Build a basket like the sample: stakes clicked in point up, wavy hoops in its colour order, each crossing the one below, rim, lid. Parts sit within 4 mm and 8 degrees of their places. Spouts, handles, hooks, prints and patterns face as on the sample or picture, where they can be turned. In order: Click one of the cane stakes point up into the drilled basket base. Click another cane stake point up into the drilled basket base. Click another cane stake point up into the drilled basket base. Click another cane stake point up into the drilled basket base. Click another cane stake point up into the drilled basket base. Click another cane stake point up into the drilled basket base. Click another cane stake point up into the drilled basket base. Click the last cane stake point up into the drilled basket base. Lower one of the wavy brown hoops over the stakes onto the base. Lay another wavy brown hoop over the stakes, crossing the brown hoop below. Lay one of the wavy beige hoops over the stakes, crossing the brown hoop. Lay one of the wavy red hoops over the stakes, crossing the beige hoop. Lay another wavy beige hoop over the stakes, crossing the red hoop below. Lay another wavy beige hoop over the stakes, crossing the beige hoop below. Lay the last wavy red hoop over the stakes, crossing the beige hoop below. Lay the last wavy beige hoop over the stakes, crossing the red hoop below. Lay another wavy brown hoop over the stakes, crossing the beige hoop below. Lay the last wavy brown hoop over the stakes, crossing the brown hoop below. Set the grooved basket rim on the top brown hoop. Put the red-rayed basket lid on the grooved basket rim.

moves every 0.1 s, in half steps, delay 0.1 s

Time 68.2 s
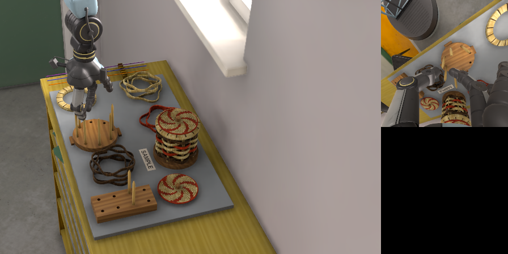C541 R439790597498600494527507596019t500478676i530624658m500520678r470621660e422607594

Ri500502498
Ri500503497
Ri500503497
Ri500503497
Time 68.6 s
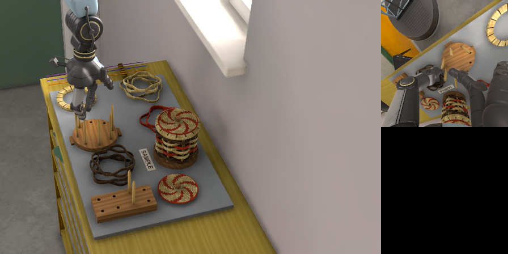C541 R439790597498600494527507596019t500478676i530620661m500520678r470624657e422607594

Ri500503497
R505502509i500503497
R508506519
R507512517i500503497
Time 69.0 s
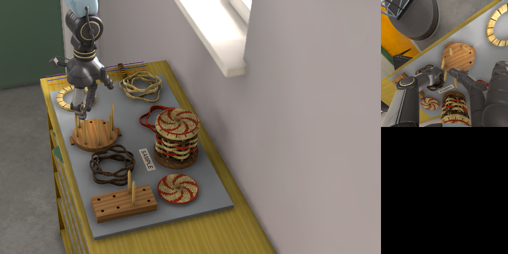C541 R440790598498600494527507596019t500478676i530618663m500520678r470625657e422608595

R503518510i500503497
R502520504
R500522500i500505496
R499522498t500497502i500506495
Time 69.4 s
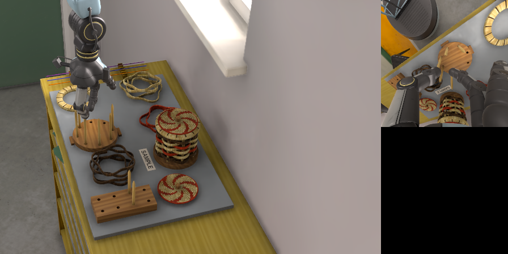C541 R441792600498600493527507596016t500481674i530615665m500520678r470625657e422610597

Rt500495502
Rt500494503i500505496
Ri500505496
R498516501502500499500t500494504i500505496
